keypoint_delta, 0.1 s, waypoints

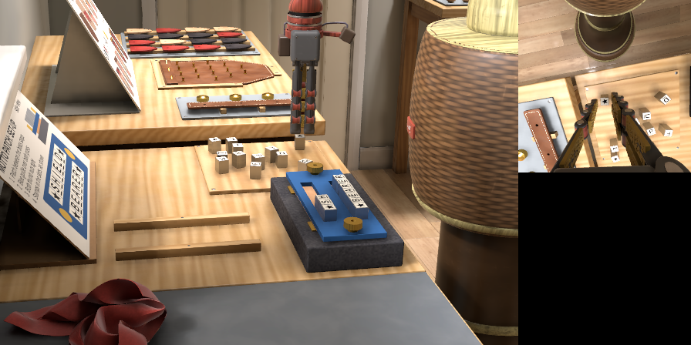R 88 497 1568, 0 100 0, 4 0 -100, 28. Camera 555, 1 36 93, 100 -1 0

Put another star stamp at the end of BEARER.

R498512500500500500500500500
